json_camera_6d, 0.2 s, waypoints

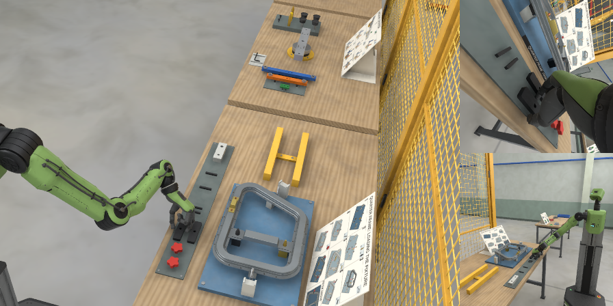R -180 272 1854, -19 97 17, 97 22 -14, 23, tips 15 20 124, 15 73 126, 7 44 74, -10 40 66. Base. Camera 1403, 8 -77 -63
{"arm": {"position": [-0.180, 0.272, 1.854], "rotation": [0.167, -0.139, 0.976, 0.967, 0.215, -0.135], "gripper": 0.023, "thumb": [0.015, 0.020, 0.124], "index": [0.015, 0.073, 0.126], "middle": [0.007, 0.044, 0.074], "ring": [-0.010, 0.040, 0.066]}, "base": [0.000, 0.000, 0.000]}

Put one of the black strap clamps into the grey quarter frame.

{"arm": {"position": [-0.181, 0.273, 1.855], "rotation": [0.167, -0.140, 0.976, 0.967, 0.215, -0.134], "gripper": 0.023, "thumb": [0.015, 0.020, 0.124], "index": [0.015, 0.072, 0.126], "middle": [0.007, 0.043, 0.074], "ring": [-0.010, 0.041, 0.066]}, "base": [0.000, 0.000, 0.000]}
